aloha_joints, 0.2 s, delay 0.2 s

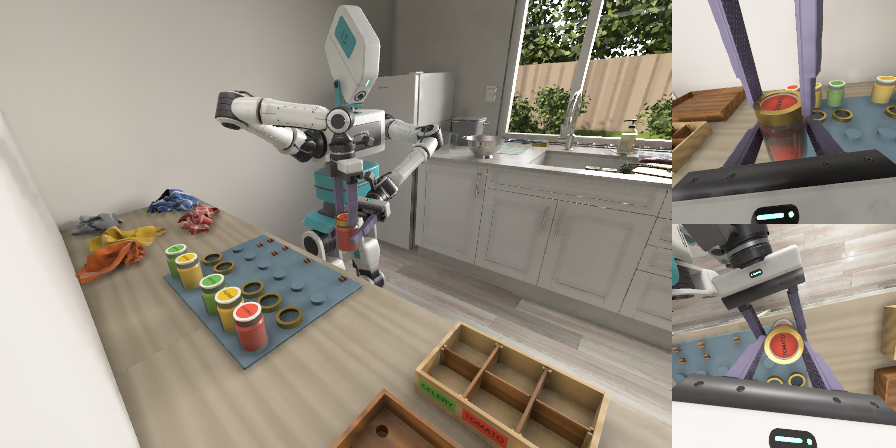R joints -19 120 25 113 -63 82 -38, 381 -360 1081, 0 0 -100, 94 -33 0, 67. L joints 89 -15 -114 79 -31 -13 -52, 385 -380 1026, 14 -95 -26, -99 -14 1, 69. Torso joints 403. Base. Camera 942 -918 1419, -67 62 -42, 70 71 -7
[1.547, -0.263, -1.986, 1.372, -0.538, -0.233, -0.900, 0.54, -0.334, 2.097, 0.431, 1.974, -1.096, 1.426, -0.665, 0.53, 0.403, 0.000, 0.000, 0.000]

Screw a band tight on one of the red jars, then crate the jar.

[1.549, -0.263, -1.988, 1.378, -0.537, -0.239, -0.901, 0.46, -0.284, 2.144, 0.349, 1.975, -1.057, 1.368, -0.171, 0.48, 0.403, 0.000, 0.000, 0.000]
